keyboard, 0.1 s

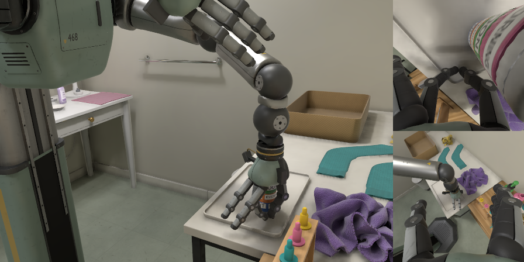R 46 28 534, 62 66 42, 48 10 -87, 126, tips 0 -75 145, 23 74 147, 0 74 147, -23 74 147. L 153 439 660, 0 100 -1, 92 0 39, 0, tips 0 10 145, 23 -102 129, 0 -7 147, -23 -102 129. Camera 473, -1 33 95, 100 4 0

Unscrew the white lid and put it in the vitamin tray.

L> r7 z16 thumb 0 3 0 middle 0 -4 0
